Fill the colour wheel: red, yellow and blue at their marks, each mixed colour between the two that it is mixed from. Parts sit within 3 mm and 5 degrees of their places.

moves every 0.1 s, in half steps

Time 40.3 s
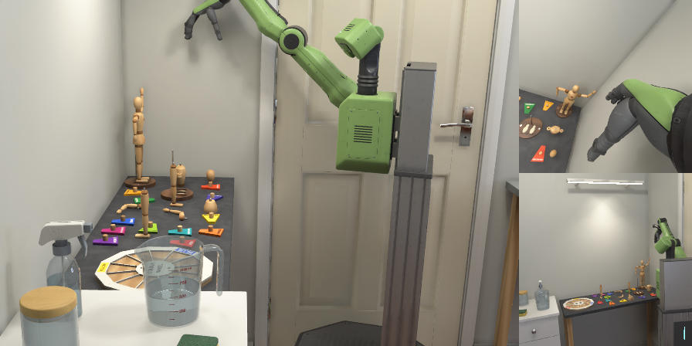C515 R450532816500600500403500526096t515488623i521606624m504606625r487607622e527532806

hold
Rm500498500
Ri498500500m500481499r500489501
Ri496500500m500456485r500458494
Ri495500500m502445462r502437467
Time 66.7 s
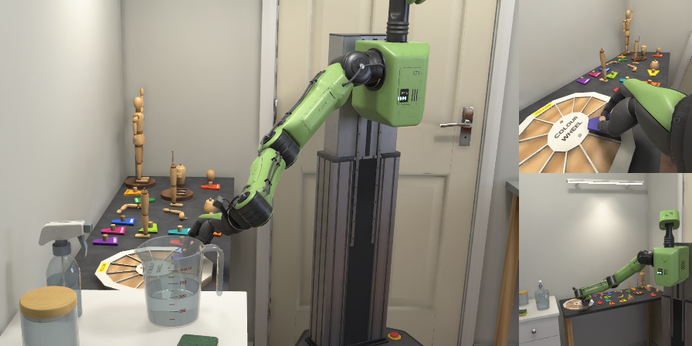C515 R456650623437577487471493596002t515534624i517558626m507545563r490543556e513597672

R502508500
R500510502
R500510502500500498500t503513496i501488496
R500510500
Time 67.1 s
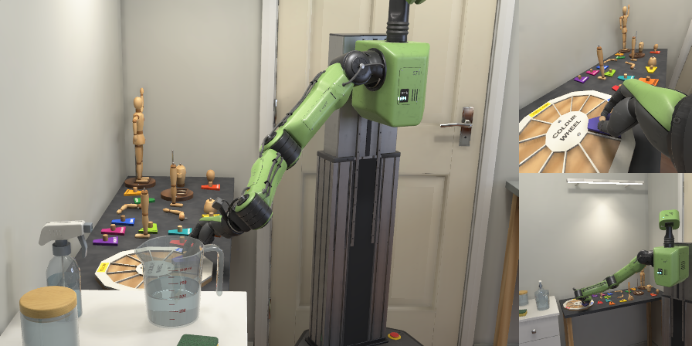C515 R457652623437577487473494596002t515534624i517558626m507545563r490543556e514598671

R500508498
R500504500498500500500
hold
hold
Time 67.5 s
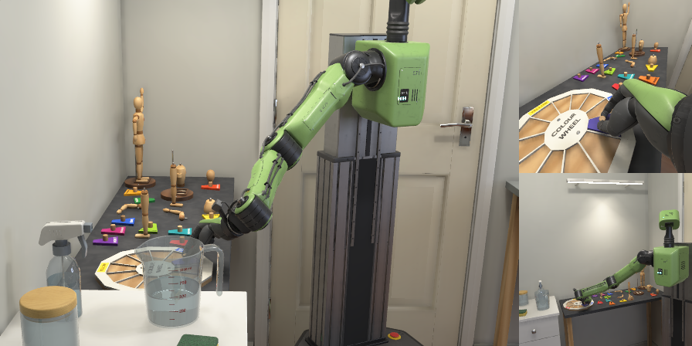C515 R456653623437577486473495596002t516534624i517558626m507545563r490543556e514598671

R500500500t502510497i501490497
R500502500t501503499i500497499
R502500500t500499500i500501500
R502498500t500498500i500502500
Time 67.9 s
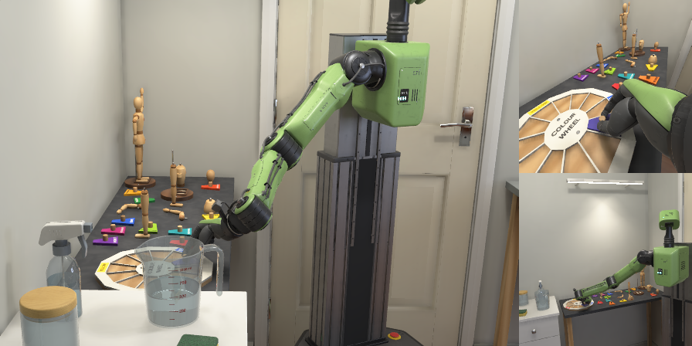C515 R457654623437577486473496596003t516534624i517559626m507545563r490543556e514598671

R500496500t500497500i500503500
R500492500t500496500i500504500
R500480498502500502500t500489500i499511499m500499505r500498504
R500466498503500504500i499510499m500499506r500497506
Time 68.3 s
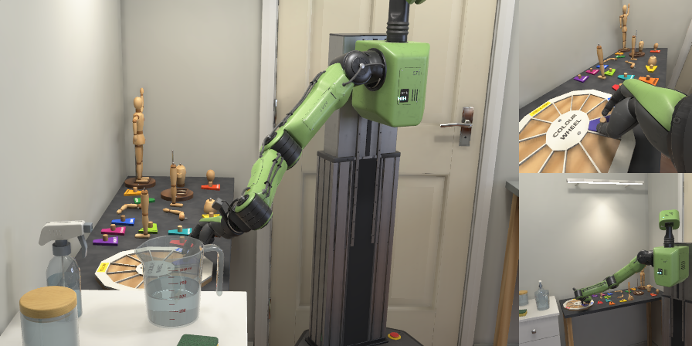C515 R456651623437576486473495596012t516528624i517565626m507544564r490543557e514597671

R497450494503496508500m499500506r500498507
R496438488502490510500i499503500m499500506r500499506
R493434483500484512500m500500505r500500504
R495436481498482514500t499500500m500500502
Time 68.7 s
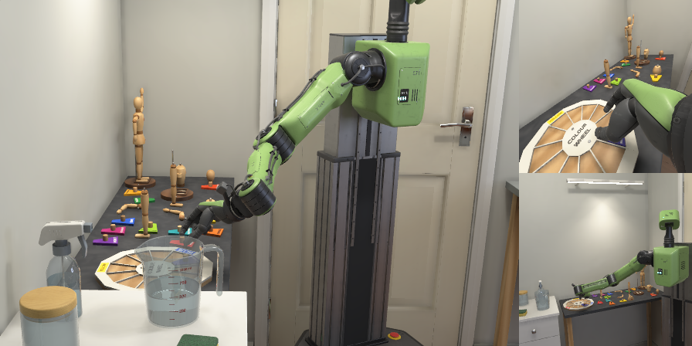C515 R455639620433572483467492594022t516521624i515572625m506544572r490540565e509595674

R497434478498478514500m500500502r500500501
R496432476500474514500
R500432474500470516500
R504432473502468516500
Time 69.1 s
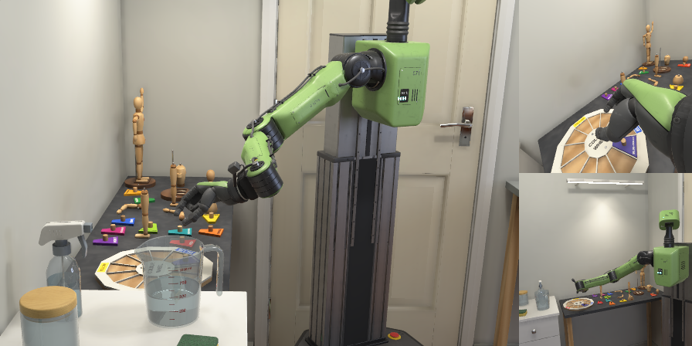C515 R455624614430564469450487586022t515522624i515573625m506544574r490540566e501589679

R506434473504468516500
R508440474504470516500
R509454480504476514500
R508470485504482510500
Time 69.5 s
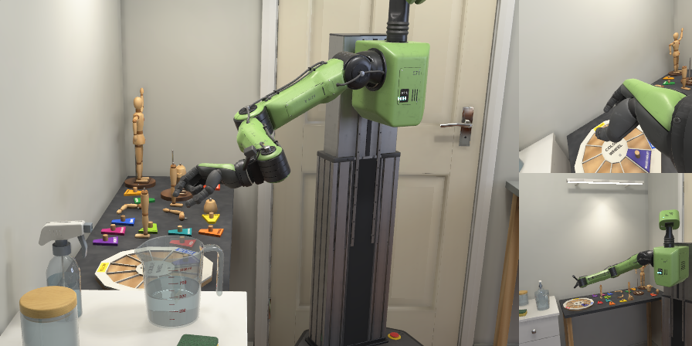C515 R456611608431558456435478573022t515522624i515573625m506544574r490540566e495581682

R505484491503490506500
hold
hold
hold
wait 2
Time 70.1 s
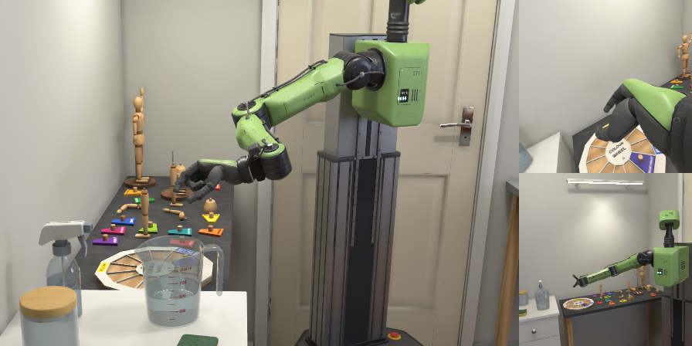C515 R457609607432557453432475569022t515522624i515573625m506544574r490540566e494579682

B500500493
R500500500 B500500481
R498500502 B500500467
R496500503 B500500455
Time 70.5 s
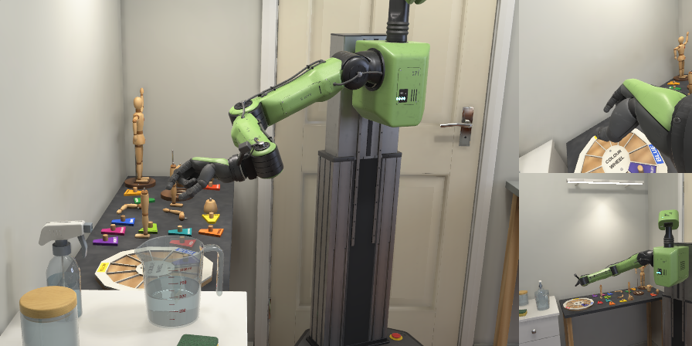C515 R450609614429556457436475573022t515522624i515573625m506544574r490540566e490579688

B500500444
B500500436
R500500502 B500500430
B500500426
